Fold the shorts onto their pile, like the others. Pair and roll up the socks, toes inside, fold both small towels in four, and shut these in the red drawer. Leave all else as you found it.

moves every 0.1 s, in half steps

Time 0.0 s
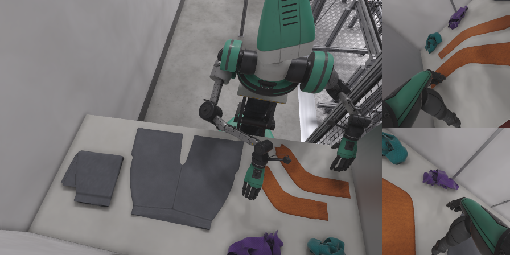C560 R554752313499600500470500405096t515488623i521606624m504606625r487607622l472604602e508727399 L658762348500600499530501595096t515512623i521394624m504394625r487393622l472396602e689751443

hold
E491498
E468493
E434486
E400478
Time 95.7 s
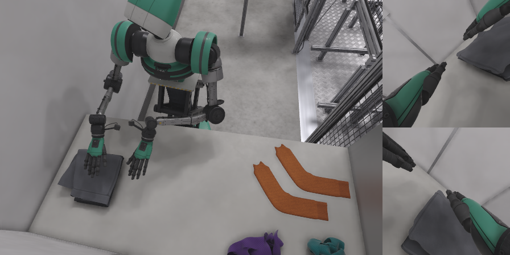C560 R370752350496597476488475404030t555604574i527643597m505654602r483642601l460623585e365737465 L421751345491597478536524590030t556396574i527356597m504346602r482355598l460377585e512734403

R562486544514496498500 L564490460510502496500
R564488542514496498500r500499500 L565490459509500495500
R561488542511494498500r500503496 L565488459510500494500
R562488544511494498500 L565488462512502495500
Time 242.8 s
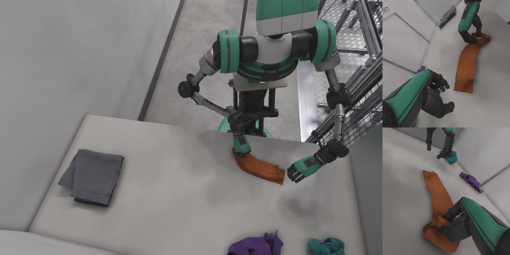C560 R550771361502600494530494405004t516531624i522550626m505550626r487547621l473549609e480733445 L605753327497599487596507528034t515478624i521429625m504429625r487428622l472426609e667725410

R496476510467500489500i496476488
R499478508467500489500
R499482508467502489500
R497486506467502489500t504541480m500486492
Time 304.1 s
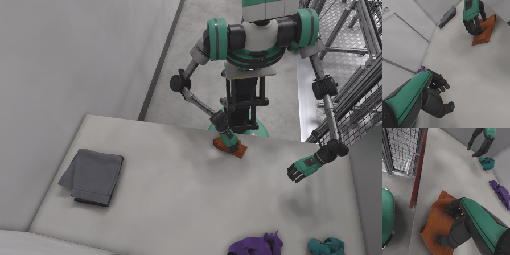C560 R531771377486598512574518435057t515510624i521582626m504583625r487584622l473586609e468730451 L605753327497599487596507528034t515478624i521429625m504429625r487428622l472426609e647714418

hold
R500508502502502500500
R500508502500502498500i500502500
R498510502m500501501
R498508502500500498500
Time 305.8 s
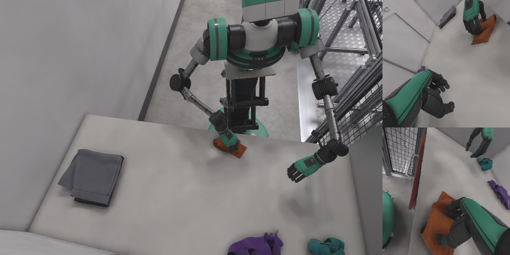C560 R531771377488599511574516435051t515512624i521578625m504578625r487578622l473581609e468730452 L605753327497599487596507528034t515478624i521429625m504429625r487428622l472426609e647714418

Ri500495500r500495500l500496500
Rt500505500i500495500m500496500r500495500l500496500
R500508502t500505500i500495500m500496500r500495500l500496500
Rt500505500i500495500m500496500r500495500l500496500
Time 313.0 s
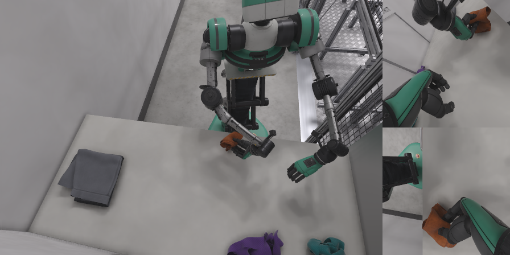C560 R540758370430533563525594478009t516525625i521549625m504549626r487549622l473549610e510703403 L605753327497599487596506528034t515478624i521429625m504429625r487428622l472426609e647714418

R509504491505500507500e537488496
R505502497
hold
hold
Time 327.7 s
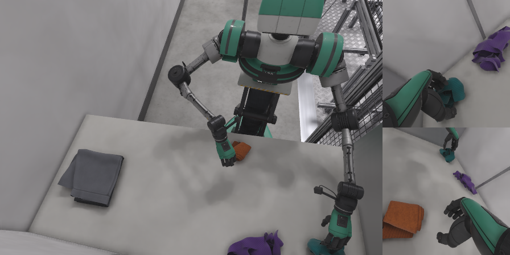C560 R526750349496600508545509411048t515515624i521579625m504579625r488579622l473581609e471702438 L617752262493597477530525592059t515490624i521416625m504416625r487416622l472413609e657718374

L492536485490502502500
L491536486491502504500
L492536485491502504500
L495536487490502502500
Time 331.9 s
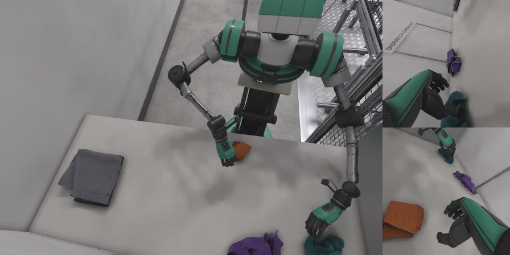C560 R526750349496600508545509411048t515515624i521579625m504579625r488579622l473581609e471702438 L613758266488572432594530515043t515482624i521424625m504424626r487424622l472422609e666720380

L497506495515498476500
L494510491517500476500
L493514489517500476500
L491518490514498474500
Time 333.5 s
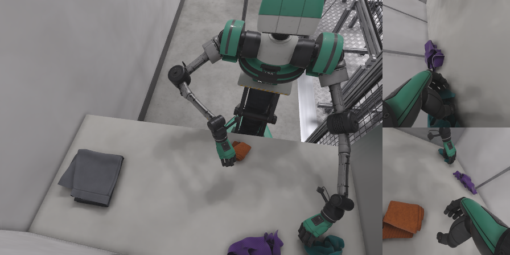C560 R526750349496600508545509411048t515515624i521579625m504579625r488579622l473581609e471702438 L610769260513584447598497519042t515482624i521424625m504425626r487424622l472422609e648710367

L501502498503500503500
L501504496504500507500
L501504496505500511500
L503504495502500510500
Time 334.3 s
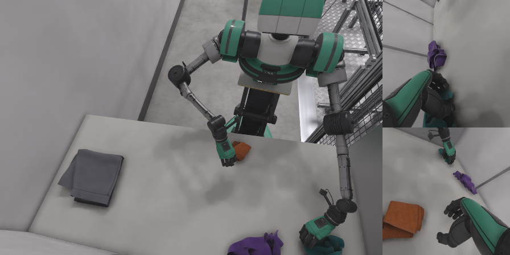C560 R526750349496600508545509411048t515515624i521579625m504579625r488579622l473581609e471702438 L610771259505587450598505519042t515482624i521424625m504425626r487424622l472422609e641706364

hold
hold
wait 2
L500500500
hold
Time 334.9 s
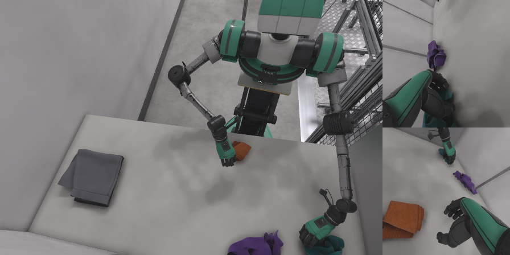C560 R526750349496600508545509411048t515515624i521579625m504579625r488579622l473581609e471702438 L610771259505587450598505519042t515482624i521424625m504425626r487424622l472422609e641706364

hold
L500500500
hold
hold
Lt500499500i500501500m500502500r500502500l500501500
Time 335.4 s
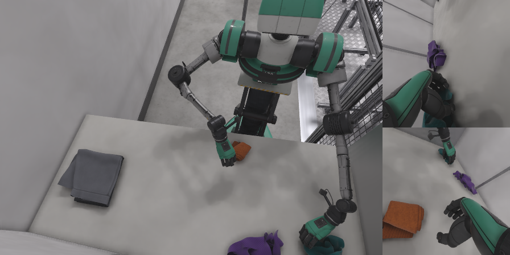C560 R526750349496600508545509411048t515515624i521579625m504579625r488579622l473581609e471702438 L610771259505587450598505519042t515482624i521424625m504425626r487424622l472422609e641705364

Lt500495500i500504500m500505500r500506500l500505500
Li500504500m500505500
Lt500496500i500504500m500505500r500506500l500505500
Lt500496500i500504500m500505500r500506500l500505500
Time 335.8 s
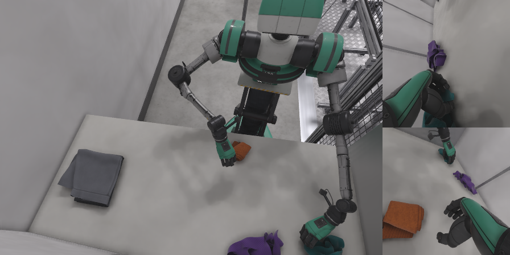C560 R526750349496600508545509411048t515515624i521579625m504579625r488579622l473581609e471702438 L610771259505587450598505519032t515477624i521429625m504431626r487431622l472428609e641705364

Lt500496500i500504500m500505500r500506500l500505500
Lt500496500i500504500m500506500r500506500l500505500
Lt500496500i500504500m500506500r500506500l500505500
L500500500t500496500i500504500m500506500r500506499l501506500
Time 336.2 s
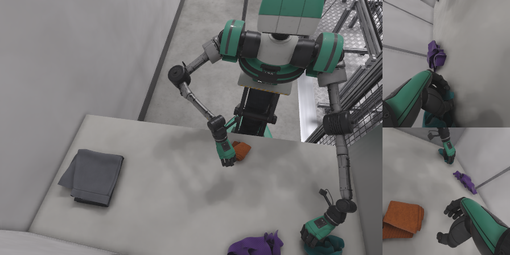C560 R526750349496600508545509411048t515515624i521579625m504579625r488579622l473581609e471702438 L610771259505587450598505519021t515472624i521434625m504438626r487439622l472434609e641705364

Lt500496500i500504500m500506500r500506499l501506500
Lt500496500i500504500m500506500r500506500l500506500
Lt500495500i500504500m500506500l500505500
L500500500t500495500i500504500m500506499r500505500l500506500
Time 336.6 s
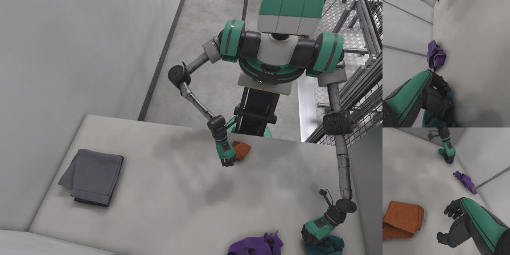C560 R526750349496600508545509411048t515515624i521579625m504579625r488579622l473581609e471702438 L610771259505587450598505519011t515468625i521438625m504445626r487445622l472441609e641705364

Lt500495500i500505500m500506499r500506500l500506500
Lt500494500i500505500m500506500r500506500l500506500
Lt500494500i500506500r500505500l500506500
Lt500493500i500506500m500504500l500505500
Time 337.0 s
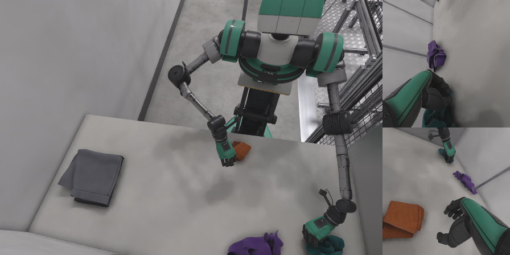C560 R526750349496600508545509411048t515515624i521579625m504579625r488579622l473581609e471702438 L610771259505587450598505519001t515463625i521443626m504451626r487452622l472449610e640705364

Lt500493499i500507499
L502502500t500491499i500508499
Lt500495498i500508498
L500502500t501492497i499506498m501504498
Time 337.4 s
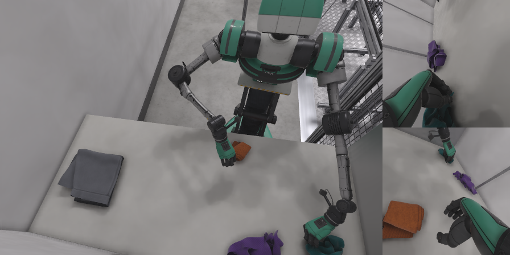C560 R526750350496600508545509411048t515515624i521579625m504579625r488579622l473581609e471702438 L610771259505587450598505519000t515463626i522448626m503450627r487453622l472451610e639704363

Lt502476491i498512495m501508496
L500500500t504462482i498518491m502512493
Lt506456476i498522489m502514492
Lt506459478i499522490m503513493
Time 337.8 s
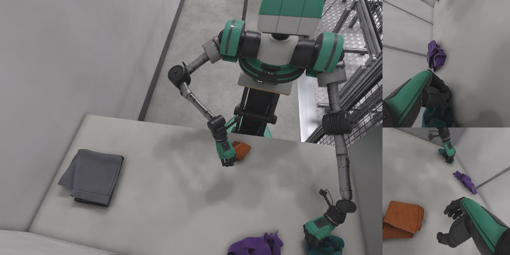C560 R526750349496600508545509411048t515515624i521579625m504579625r488579622l473581609e471702438 L610771259505587450598505519000t513451622i520449625m503455624r487453622l472451610e639704363

Lt505477488i499516493m502506497
Lt504486494i499512495m502504498
Lt503487494i498511495
Lt503484492i496510495m501505497
Lt503482491i497513494m500506496
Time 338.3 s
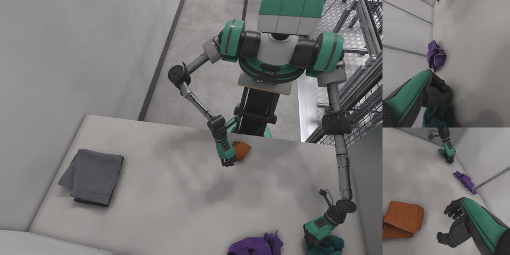C560 R526750350496600508545509411048t515515624i521579625m504579625r488579622l473581609e471702438 L610771259505587450598505519000t515451622i523449626m505454625r487453622l472451610e639704363

Lt503478489i496515493m500507496
Lt504476486i496517492m501508495
Lt505473484i495517491m502509495
Li495516492
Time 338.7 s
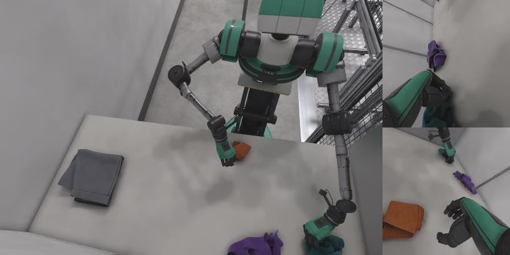C560 R526750349496600508545509411048t515515624i521579625m504579625r488579622l473581609e471702438 L610771259505587450598505519000t513445620i522451625m503455624r487453622l472451610e639704363

Lt505482489i498514493m502507496
Lt504490495i498510496m502505498
Lt504495498i498508497m502504499
L500500500m502504498
Li499509496
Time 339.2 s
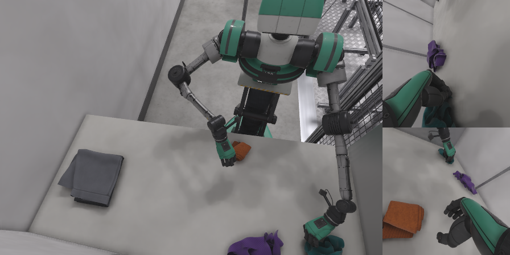C560 R526750349496600508545509411048t515515624i521579625m504579625r488579622l473581609e471702438 L610771259505587450598505519000t514446620i521450625m504454625r487453622l472451610e639704363

Lt503494497
hold
Lt503493496
Lt503492496i498509496m501505497
hold
Lt503491496i498510496
Lt503490495
Li498511495
L500498500t504485492i497513494m501507496
L500490502500500502500t504481489i497515492m501508495
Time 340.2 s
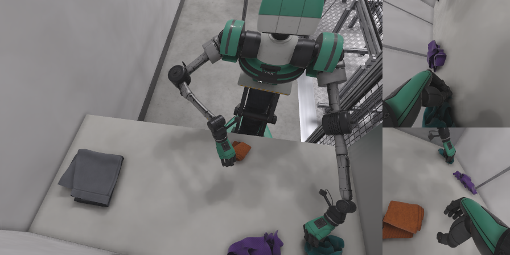C560 R526750349496600508545509411048t515515624i521579625m504579625r488579622l473581609e471702438 L610771259505587450598505519000t514445620i520450625m505454625r487453622l472451610e639704363

L501476506501498504500t504482490i498515493
L503460514501496506500t504490495i500511495m500506497
L501444520503496505500t503492496i499510496m501505497
L497436523504496507500t504488494i498512495m501506497
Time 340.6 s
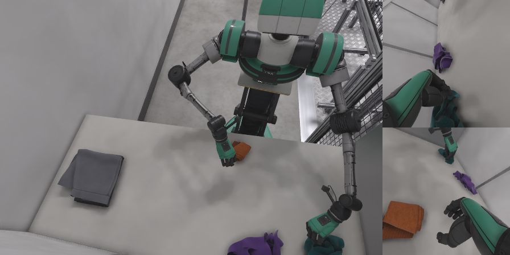C560 R526750349496600508545509411048t515515624i521579625m504579625r488579622l473581609e471702438 L610762262503588452597508521000t514444620i523451625m504454625r487453622l472451610e651709367

L495436524504494507500t504484491i497514494m501507496
L495436522504494507500t505481488i497516492m501508495
L493436522504494507500t502508503i500502499m501497500r500496500l500496500
L490436521504494507500t503507503i501502499
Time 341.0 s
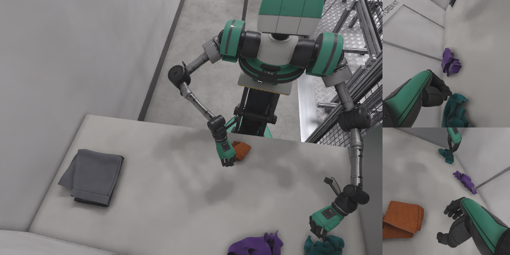C560 R526750349496600508545509411048t515515624i521579625m504579625r488579622l473581609e471702438 L609749267501589454596513526000t513445620i521450625m503453625r487451622l472450609e661709370

L490436521504494507500t502503500i501504499m501498499
L489436521504494507500t501497497i500507498m500501499
L489436521502494510500t500501499i500505499m500501500
L486436520502496510500t499506501i500502499m500498501e524484505
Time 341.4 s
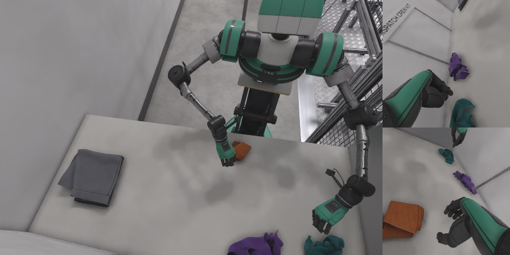C560 R526750349496600508545509411048t515515624i521579625m504579625r488579622l473581609e471702438 L606735271497590456594518530000t514446619i524451625m503454624r487449622l472447610e667707372

L486438520502496510500t498510502i500498500m500496502
L486442518502496510500
L485450516500496508500t498507501i501498500m499496502
L488460511499496506500t497507501
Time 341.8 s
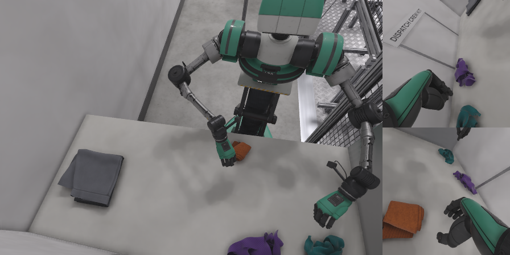C560 R526750349496600508545509411048t515515624i521579625m504579625r488579622l473581609e471702438 L603724275493590456592523533000t514448618i524452625m504455623r487449622l472447610e670705372

L492470508501498504500
L495482505i502497501
L499494502500500502500t496506502m499495503
Li502496502
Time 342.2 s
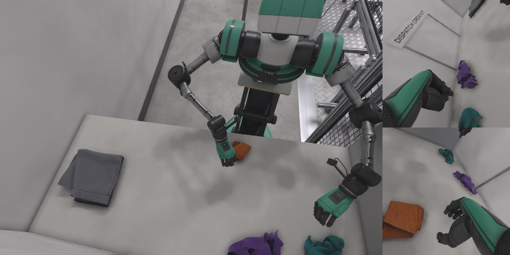C560 R526750349496600508545509411048t515515624i521579625m504579625r488579622l473581609e471702438 L603721276492590457591524534000t514449617i524453625m503455624r487449622l472447610e671704372

Lt495507501
Lt496505500i502496501
L501500496502496500500t495513502i503492502m498491503r500495501l499495500
L502502489504490501500t495525504i502482504m497480504r500485501l499488501
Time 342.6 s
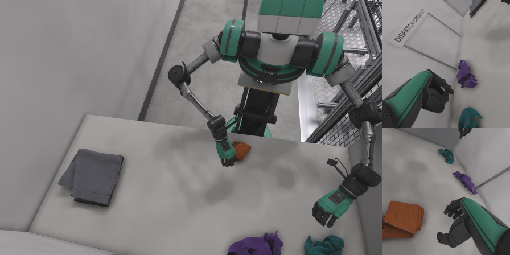C560 R526750349496600508545509411048t515515624i521579625m504579625r488579622l473581609e471702438 L603721275493590457590524536000t513454617i527447626m502449626r487446622l471445610e671704372

L502506481509484504500t495535504i502474504m499473502r500473501l500477500
L502510475514478505500t499528502i499477502r499478500l501477499
L502512473513474503500t502516501i498485500m500488500r500489499
L504512474513474503500t502505501i498495499m501493499r501496498
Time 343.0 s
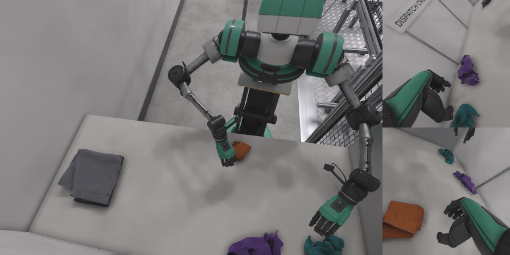C560 R526750349496600508545509411048t515515624i521579625m504579625r488579622l473581609e471702438 L603724270496594465583523551047t511486621i526424630m501425627r487423622l472420609e667703370

L505512476513474503500t502500501i498497498
L505514478514474505500t502499502i497497498m502497499
L506514480514474505500i497497497
L508516482513474503500
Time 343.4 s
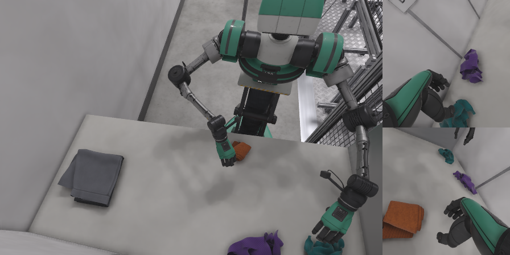C560 R526750349496600508545509411048t515515624i521579625m504579625r488579622l473581609e471702438 L605727266498597475571519568049t513485623i522421627m503421626r488421621l472419609e662702367

L508514484511474504500t501500501i499499499
L507516484512476506500
L509518486512476507500i500501499
L509518488512474507500t501499501i499501499m500500499
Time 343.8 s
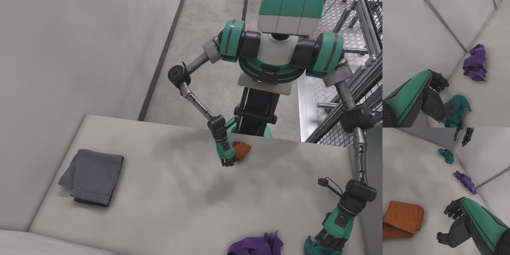C560 R526750349496600508545509411048t515515624i521579625m504579625r488579622l473581609e471702438 L606731263498599483557515581049t514486624i522422626m504421626r488421621l472419609e657702365

L510518489512476506500
L508516492510480506500
L507514494507484504500
L505510497505488503500
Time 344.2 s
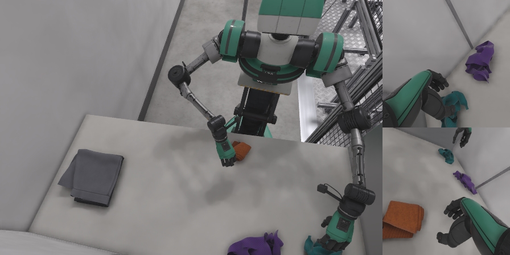C560 R526750349496600508545509411048t515515624i521579625m504579625r488579622l473581609e471702438 L608734262496599490544511589048t514485625i521422626m504421625r488421621l472419609e655701364

L503504497504494501500
hold
hold
hold
L498500500
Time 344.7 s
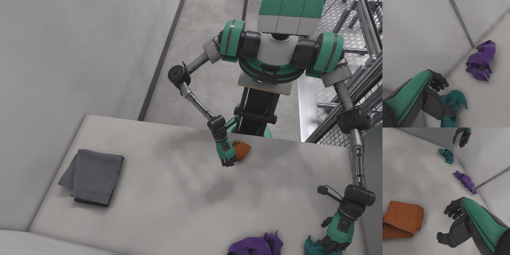C560 R526750349496600508545509411048t515515624i521579625m504579625r488579622l473581609e471702438 L608735261496600491543510590048t514485625i521422626m504421625r488421621l472419609e654701364

R500498500 L500508500
R500496500e497510497 L500516500e498526500
Re495518495 L500524502e496542501
Re492526494 L499534502e496552499
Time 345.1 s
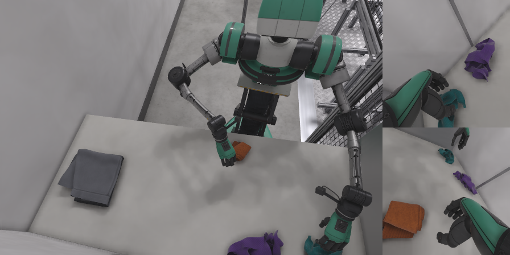C560 R526750350496600508545509411048t515515624i521579625m504579625r488579622l473581609e470704437 L608739262496600491543510590048t514485625i521422626m504421625r488421621l472419609e653706364

Re492524494 L500532498e498550499
Re492528492 L500540500e497556497
Re491530490 L500540500e497558497
Re491530490 L500538500e499558496
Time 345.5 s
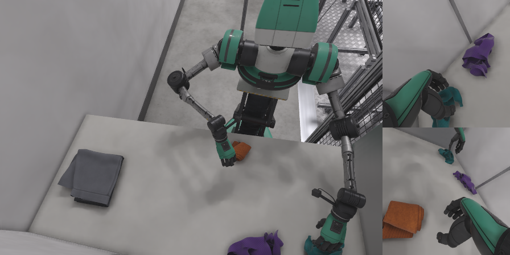C560 R526750349496600507545508411048t515515624i521579625m504579625r488579622l473581609e469709436 L608747261496599491543510590048t514485625i521422626m504421625r488421621l472419609e653717364

R500498500e491530490 L500536500e499556496
Re493528489 L500532500e499550496
Re494524491 L498526500e497544497
R498500500e496518493 L499518502e497534497
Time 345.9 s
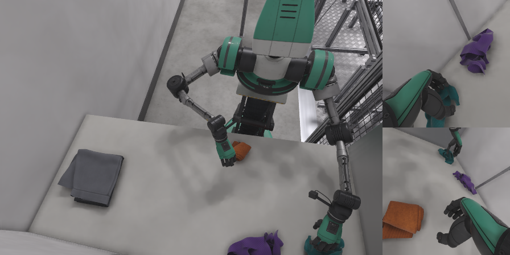C560 R526750349496600507544508411048t515515624i521579625m504579625r488579622l473581609e467715434 L608754261496599491543510590048t514485625i521422626m504421625r488421621l472419609e652727363

R500502502e497512495 L500512502e496526499
Le494512501
hold
L500498500
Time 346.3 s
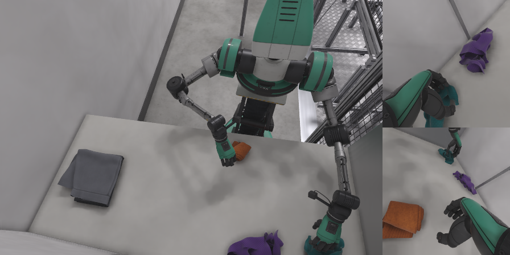C560 R526750349496600507544508411048t515515624i521579625m504579625r488579622l473581609e467716433 L608754262496599491543510590048t514485625i521422626m504421625r488421621l472419609e652731363

hold
hold
L501506496502498500500
L500512490503498497500
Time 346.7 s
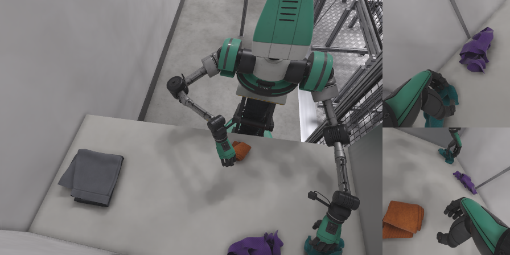C560 R526750349496600508544509411048t515515624i521579625m504579625r488579622l473581609e467716433 L608755261496600492542509590048t514485625i521422626m504421625r488421621l472419609e651730363

L501518485507498496500
L500524482511496495500
L500528482511494495500
L498530484511496495500
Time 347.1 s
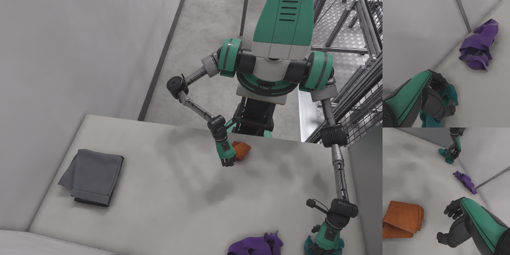C560 R526750349496600508544509411048t515515624i521579625m504579625r488579622l473581609e467716433 L608761257499600499540501592048t514485625i521422626m504421625r488421621l472419609e645726359

L499532488
L500532490
L499530494500500498500
L501526496
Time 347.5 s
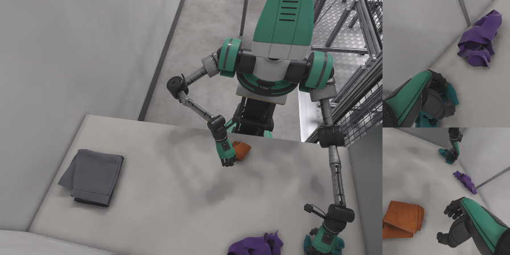C560 R526750349496600508544509411048t515515624i521579625m504579625r488579622l473581609e467716433 L608767256501600502540498592048t514485625i521422626m504421625r488421621l472419609e640723358

L500520498
L500514500
hold
L500504500
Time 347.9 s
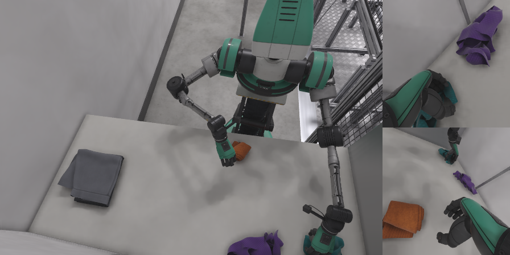C560 R526750349496600508544509411048t515515624i521579625m504579625r488579622l473581609e467716433 L608769255501600501540498592048t514485625i521422626m504421625r488421621l472419609e639723358

hold
Lm501500500
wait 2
L500502502
L500506502
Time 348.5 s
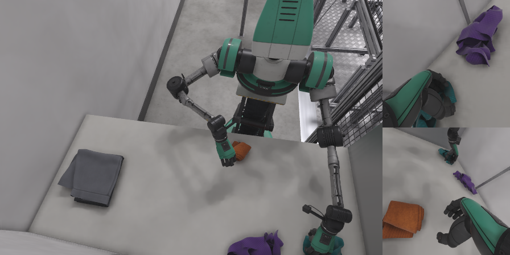C560 R526750349496600508544509411048t515515624i521579625m504579625r488579622l473581609e467716433 L608770255501600501540498592048t514485625i521422626m504421625r488421621l472419609e639723358

L500506500
L500506500
L500508500m499500500r500500501
hold
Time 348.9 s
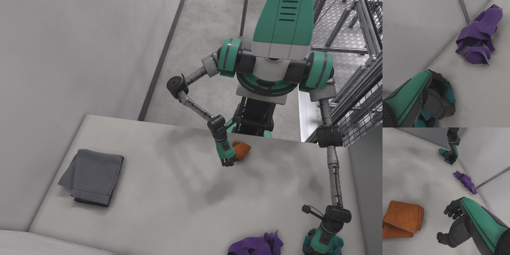C560 R526750350496600508544508411048t515515624i521579625m504579625r488579622l473581609e467716433 L608771255501600501540499592048t514485625i521422626m504422625r488421622l472419609e639724358

Lm499500501
L502506501
hold
Lr499500500
Lm500499501
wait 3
Lr500500499
